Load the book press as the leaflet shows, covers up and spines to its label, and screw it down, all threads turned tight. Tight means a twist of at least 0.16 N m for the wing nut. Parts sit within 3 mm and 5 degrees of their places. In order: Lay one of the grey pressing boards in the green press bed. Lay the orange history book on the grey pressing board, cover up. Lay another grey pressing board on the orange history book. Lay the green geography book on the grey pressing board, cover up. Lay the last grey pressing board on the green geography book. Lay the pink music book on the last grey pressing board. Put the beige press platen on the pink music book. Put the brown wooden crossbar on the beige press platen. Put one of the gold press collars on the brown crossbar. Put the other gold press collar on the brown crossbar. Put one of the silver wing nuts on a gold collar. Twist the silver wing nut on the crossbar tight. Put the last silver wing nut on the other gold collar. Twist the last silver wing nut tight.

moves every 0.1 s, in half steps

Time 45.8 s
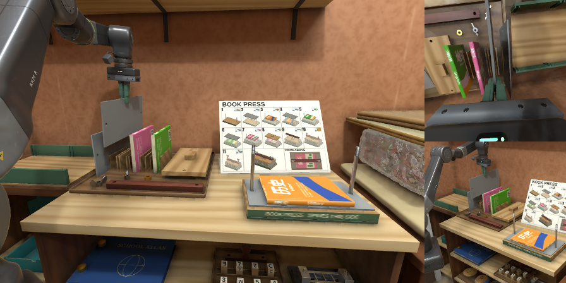C514 R415511462489599506401489513004e418452365

R588442446516518534500
R593456442517520533500
R597470441517522530500
R600480442519522529500
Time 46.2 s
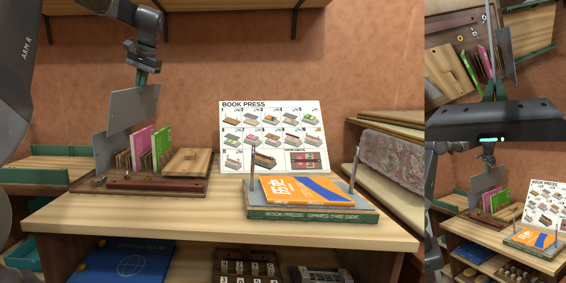C514 R435501450468592522410463524004e432437346

R601490440519522526500
R603496439518522524500
R603502439517522523500
R604506441518524521500
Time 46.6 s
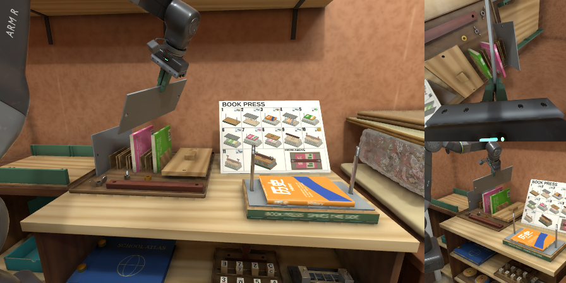C514 R457501437456580542424443531004e442431331

R604508441518526519500
R603508439518524519500
R602510438518524519500
R603512439518526519500
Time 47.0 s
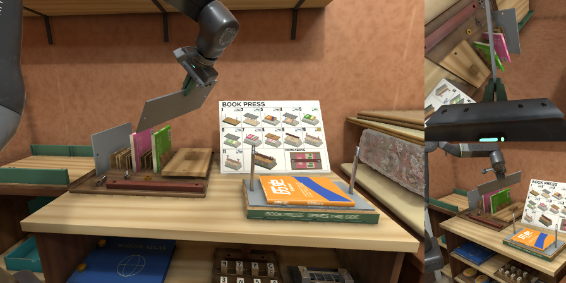C514 R480503424456566561440428534004e449429322

R602512438518526519500
R602514438520526520500
R602516438521528519500
R603516436521528516500
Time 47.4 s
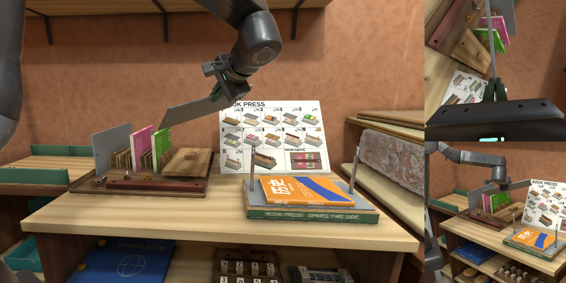C514 R502507410462549578459415533004e459430317

R602516435521528516500
R602518435523528518500
R599520435523528518500
R599522435523530518500
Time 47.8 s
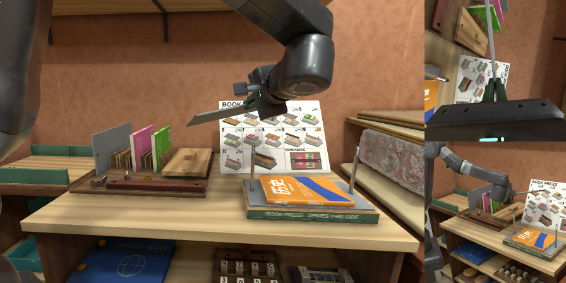C514 R525511396475530592476406525004e472434312

R599526435524530516500
R598530433524528516500
R596538434524528516500
R589548438523528515500
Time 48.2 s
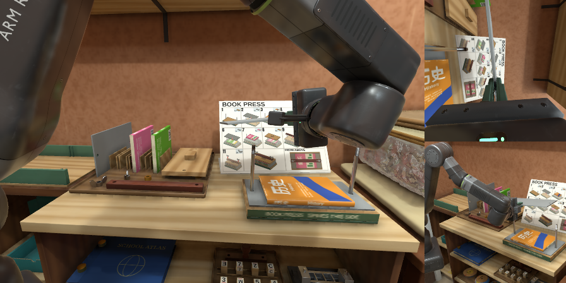C514 R547518381494511599493401511004e489442306

R571554448519522513500
R551556462515516508500
R526550481
R506538495503504500500
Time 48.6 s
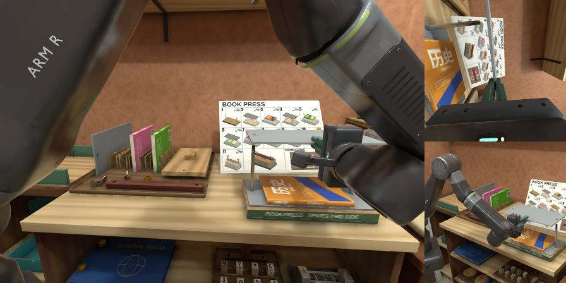C514 R560531372506500600500400500004e503452303

R497518500
R496506498500500500500
hold
hold
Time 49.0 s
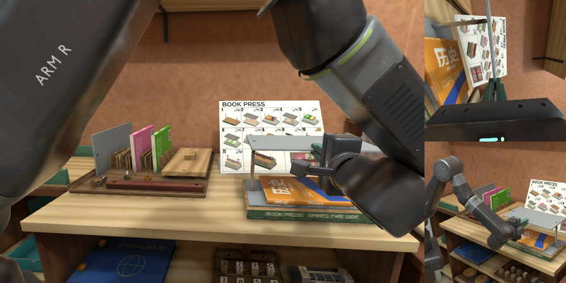C514 R560533372507501600500400501004e504454303

R497496500
hold
R497496500503500500500
hold
hold
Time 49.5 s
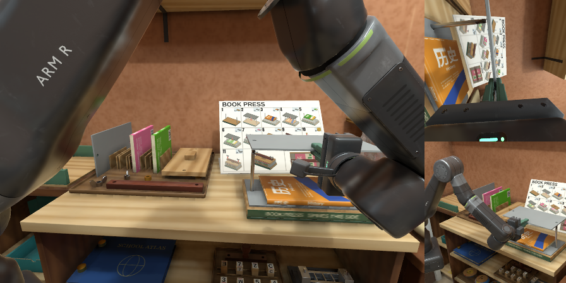C514 R560533372507500600500400500004e504454303

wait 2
R496498501
R493498501
hold
R497496500
hold
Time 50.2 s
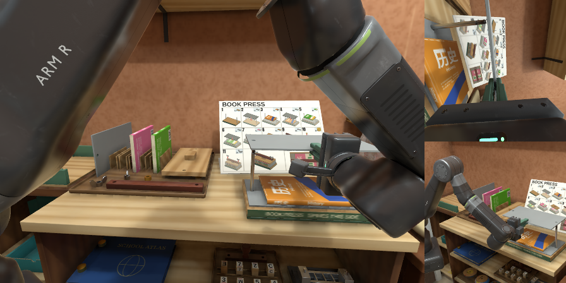C514 R559533372507500600500400500004e504454303

hold
R497502500
R497506500
R498506501
R497504500
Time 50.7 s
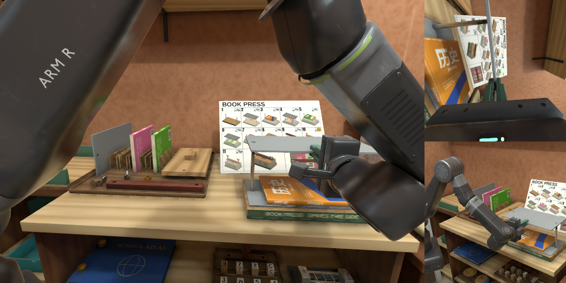C514 R559535372507500600500400500004e505455303

R497506500
R497506500
R497506500
hold
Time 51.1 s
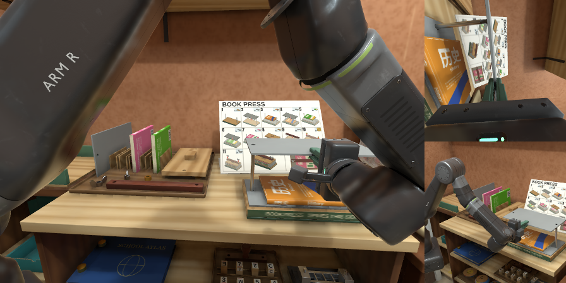C514 R559536373507500600500400500004e506456303

R497500500
hold
hold
hold
R500500500495500504500
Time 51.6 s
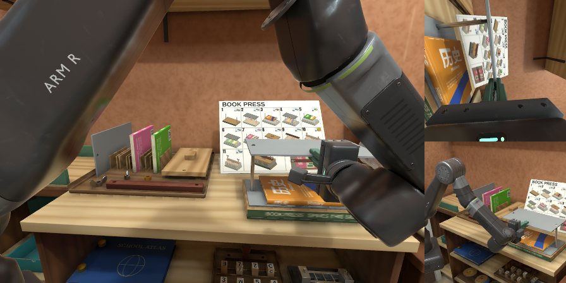C514 R559537373507500600500400500004e506456303

R501506502489500509500
R498520501488498508500
R498540501491498502500
R498558501493500498500
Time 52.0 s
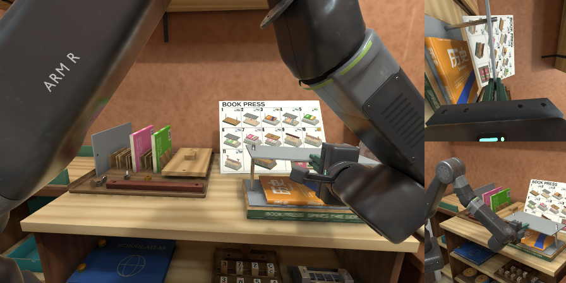C514 R560542373506508599505400508004e507457304

R500570500493500495500
R500570500494500492500
R499564498
R497546500497500497500
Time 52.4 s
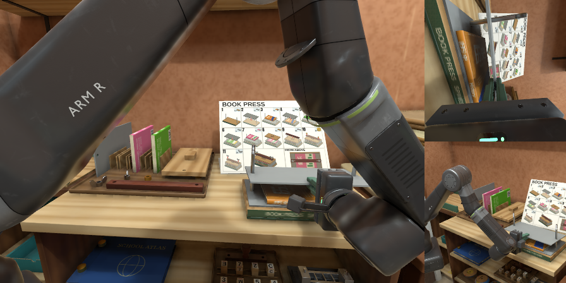C514 R560557373506512599501401512004e514465306

R497528500
R497512500
hold
hold
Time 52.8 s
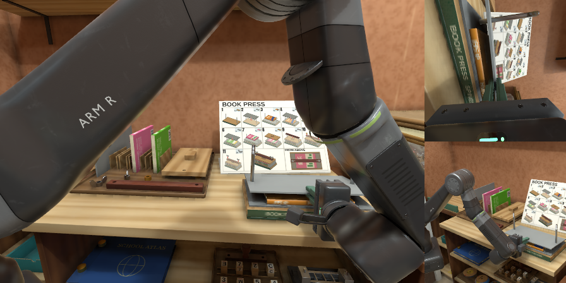C514 R560561373506512599501401512004e516468306

hold
R499498498500500500513
hold
hold
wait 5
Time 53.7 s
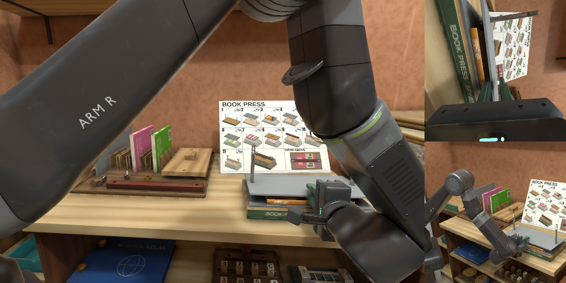C514 R560561372506513599501401513018e516468306

R496498483
R496496464
R496490451
R493478451499500498500
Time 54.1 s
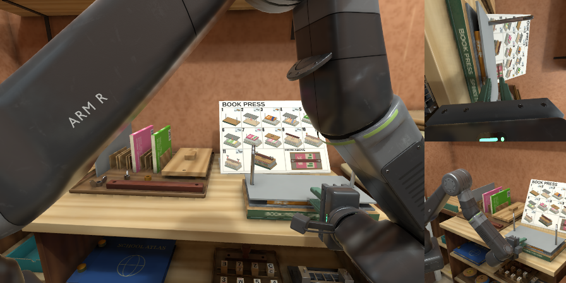C514 R559561366506513599501401513017e516467302

R481456469492492494500
R468436496485482489500
R455430540479472484500
R447438576473466481500
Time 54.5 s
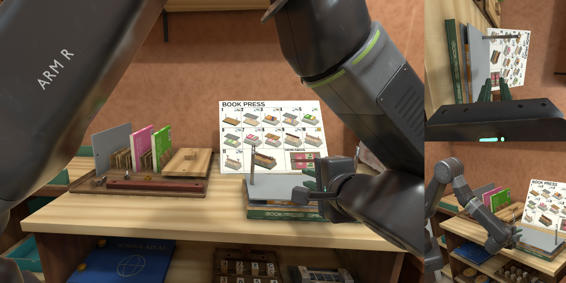C514 R552547368493525596489404524017e505455303

R444448595472466479500
R445454596473468481500
R442458596475470479500
R438460594476470478500
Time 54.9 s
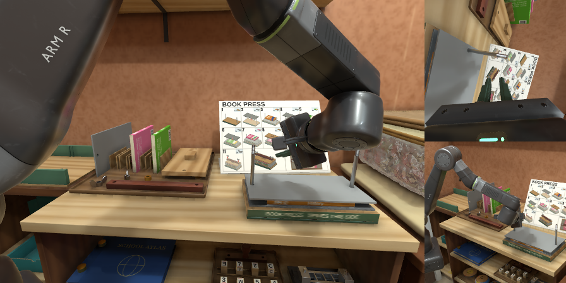C514 R540538389476546585467414538017e491446316

R433460591478470480500
R429462586476472481500
R419466581476472481500
R414468578478472480500
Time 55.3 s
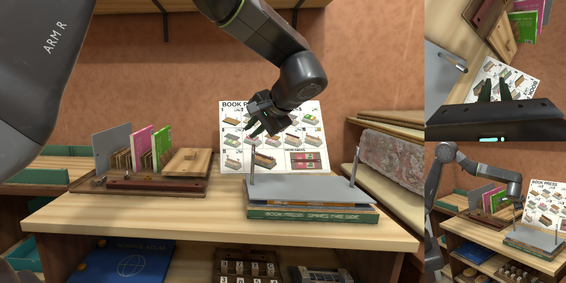C514 R524530408467565569446427543017e477441327

R413470574479472481500
R409472569479472481500
R408472567479472481500
R406472566478474480500
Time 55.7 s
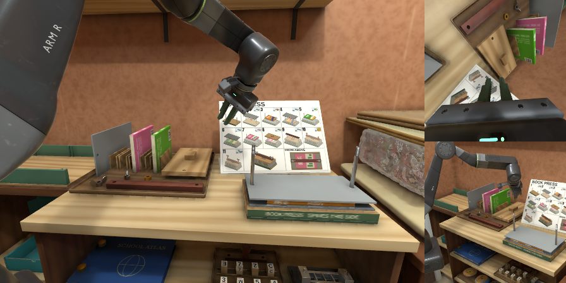C514 R505524424465580549428444540017e465439335

R406474566478476480500
R405472564480474480500
R407474563480474480500
R405474562482476479500
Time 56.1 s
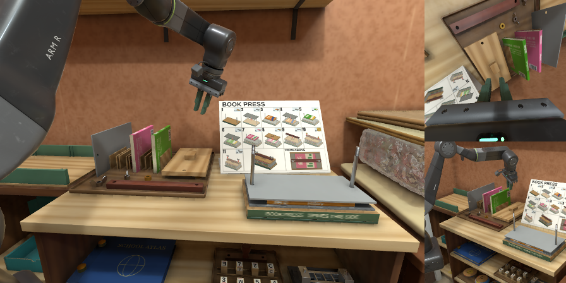C514 R485518439471591529413462532017e454440345

R404476560482476479500
R406474559481478477500
R406476559482478476500
R406476556483478477500
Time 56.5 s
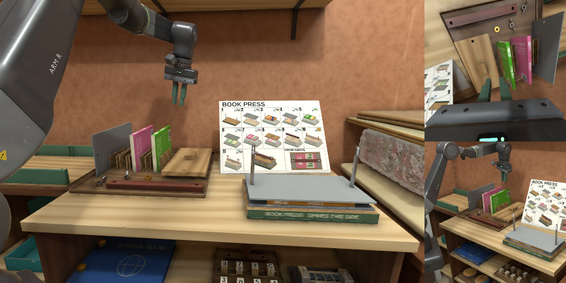C514 R464513453485598511404483521017e442446357

R409476551485480476500
R418480546488482479500
R436486533491486484500
R458490522494490490500
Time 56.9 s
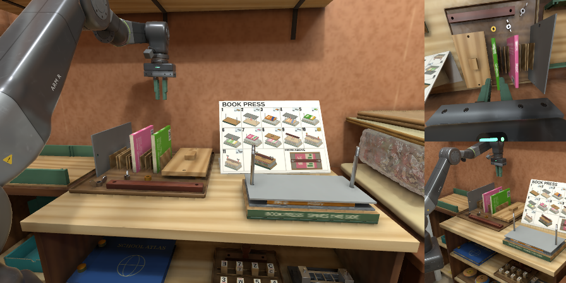C514 R448510462498600501400498510017e431457370

R481492508498494494500
hold
hold
hold
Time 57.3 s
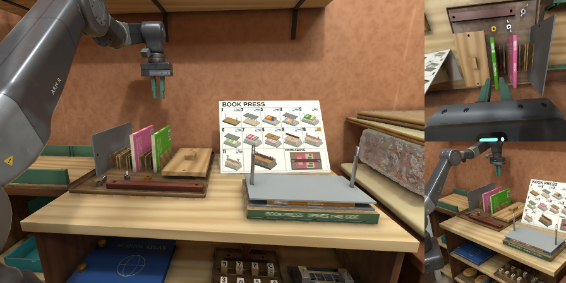C514 R446509463500600500400500508017e429459372

hold
hold
R500498497
R502498496
hold
R503498497
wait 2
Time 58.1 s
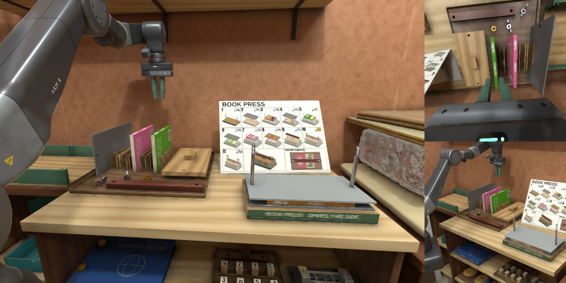C514 R447509463500600500400500508017e429459372

hold
R500522494500500500515
R502546496
R502568496
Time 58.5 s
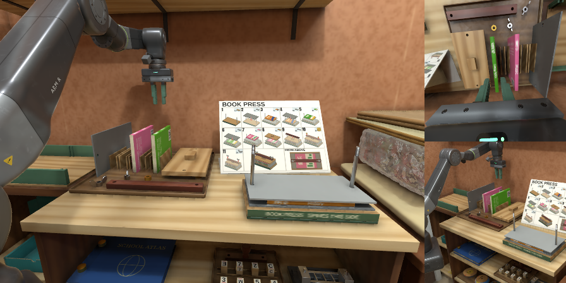C514 R447516463500600500400500508032e429459372

R500582497
R500588497
R500586497
R502574496
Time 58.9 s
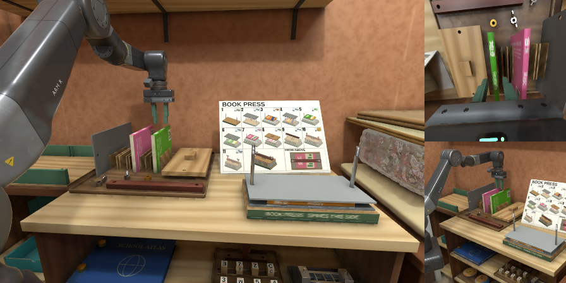C514 R447536463500600500400500508032e429460373

R502560496
R500542497
R500528497
R500512497
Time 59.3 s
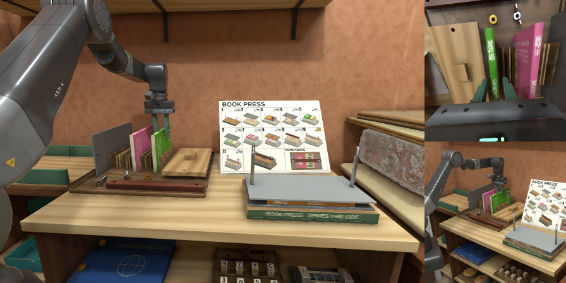C514 R447544463500600500400500508032e429462375

hold
hold
R500498497500500500468
hold
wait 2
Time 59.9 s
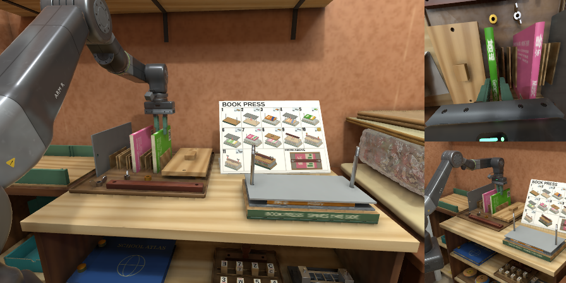C514 R447545463500600500400500508014e429462375

hold
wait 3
R502470499
R502440499
R500410497
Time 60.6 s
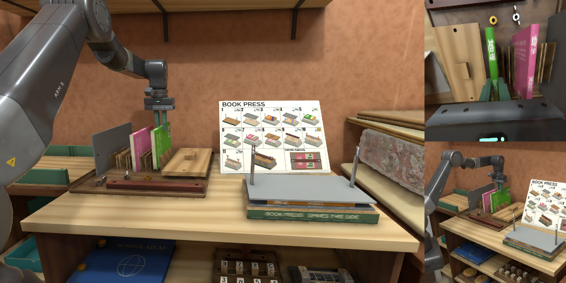C514 R447541463500600500400500508014e429461374

R505396493501500502500
R524398479504506507500
R549412461509514516500
R573436444514520522500
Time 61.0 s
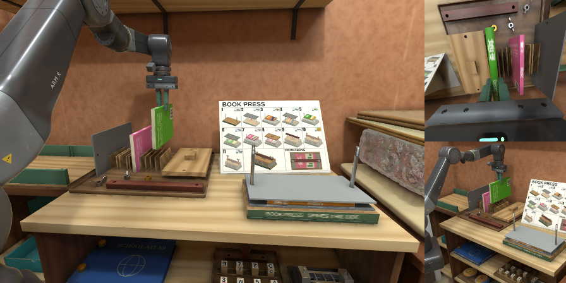C514 R450520460496600502401496511014e433454367

R587458432516524525500
R593474427516528525500
R593482424516528525500
R593488424518528527500
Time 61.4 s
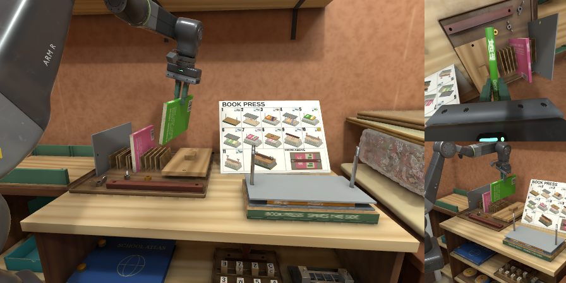C514 R471512444477595519409472530014e445441349

R593490424519530526500
R594494426519530523500
R594496426519530523500
R597500429521532522500
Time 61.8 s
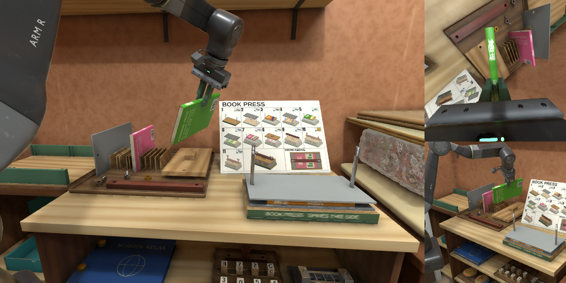C514 R492512428466585540425450543014e454435335

R601502430522534520500
R602504432522534520500
R603506433522534520500
R603510436521536519500
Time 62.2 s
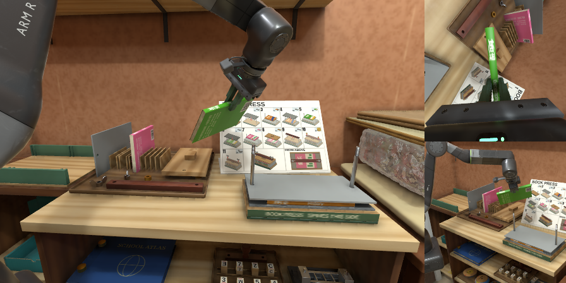C514 R514513413468571563446432549014e464434325

R603510436523536518500
R602512435525536518500
R603516433525538518500
R602522432523538518500
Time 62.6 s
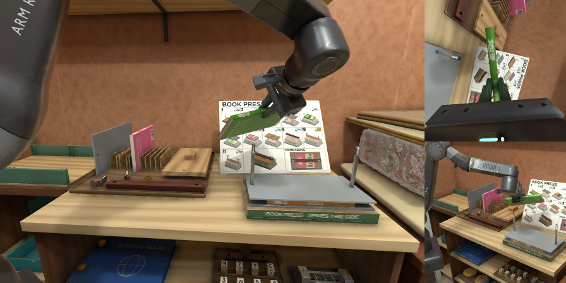C514 R535516400478556580467419548014e475436317

R598528430524536516500
R587542429524534516500
R573560428521532516500
R543578433516526513500
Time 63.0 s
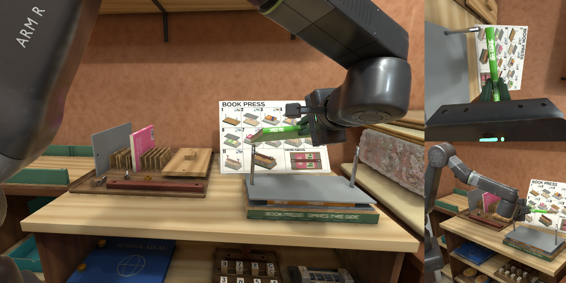C514 R557526383498537593493407537014e489443310

R516592442512520511500
R502590465508512506500
R497580484505506503500
R496560498
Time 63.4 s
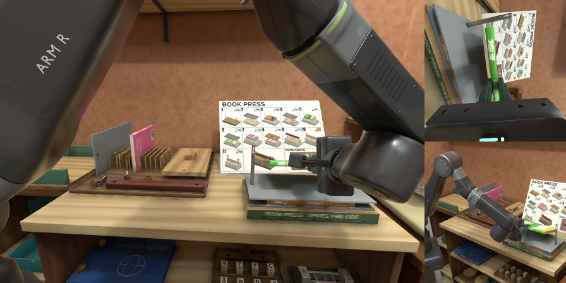C514 R560546374506531595502405531014e500451307

R495542504
R497520503
hold
hold
